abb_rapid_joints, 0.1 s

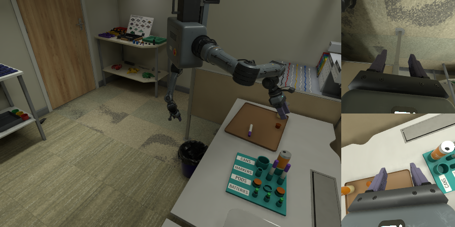R joints 79 91 -87 118 -75 -42 -10, 412 -578 965, 37 -51 -78, -82 -57 -1, 64. L joints 8 19 -125 58 34 -62 131, 69 224 441, 42 28 -87, -56 83 0, 60. Torso joints 404. Base. Camera -517 -1295 1581, 27 79 -56, 96 -29 4
T_ROB_R: MoveAbsJ [79.0,90.9,-87.2,118.5,-75.4,-42.0,-10.4], vmax, fine, tool0;
T_ROB_R: g_MoveTo 63.9;
T_ROB_L: MoveAbsJ [7.7,19.4,-125.0,57.7,34.2,-61.5,130.8], vmax, fine, tool0;
T_ROB_L: g_MoveTo 59.9;
Set_torso [404.1];
Set_base [0.0,0.0,0.0];

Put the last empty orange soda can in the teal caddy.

T_ROB_R: MoveAbsJ [78.9,81.4,-85.8,114.9,-80.9,-43.6,-4.7], vmax, fine, tool0;
Set_base [-0.1,-0.1,0.0];
